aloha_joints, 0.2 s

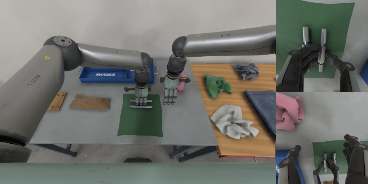R joints 102 30 -120 98 -65 7 -23, 533 -174 90, -1 -1 -100, -100 -1 1, 120, tips 0 -70 145, 23 68 147, 0 68 147, -23 69 147. L joints 89 2 -114 78 -66 5 -15, 524 -21 24, -1 0 -100, 100 -3 -1, 19, tips 0 18 144, 23 -19 146, 0 -19 147, -23 -19 146. Torso joints 809. Base. Head 0 54. Camera 129 -2 665, 58 0 -82, 0 -100 0
[1.558, 0.039, -1.988, 1.357, -1.157, 0.083, -0.264, 0.15, 0.000, 0.018, 0.144, 0.023, -0.019, 0.146, 0.000, -0.019, 0.147, -0.023, -0.019, 0.146, 1.788, 0.518, -2.096, 1.718, -1.141, 0.129, -0.403, 0.96, 0.000, -0.070, 0.145, 0.023, 0.068, 0.147, 0.000, 0.068, 0.147, -0.023, 0.069, 0.147, 0.809, 0.000, 0.000, 0.000, -0.001, 0.949]

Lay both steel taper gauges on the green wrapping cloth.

[1.588, 0.053, -1.966, 1.388, -1.182, 0.096, -0.251, 0.20, 0.000, 0.022, 0.144, 0.023, -0.023, 0.146, 0.000, -0.023, 0.147, -0.023, -0.023, 0.146, 1.776, 0.488, -2.084, 1.707, -1.143, 0.126, -0.382, 0.99, 0.000, -0.072, 0.145, 0.023, 0.070, 0.147, 0.000, 0.070, 0.147, -0.023, 0.070, 0.147, 0.809, 0.000, 0.000, 0.000, -0.003, 0.949]
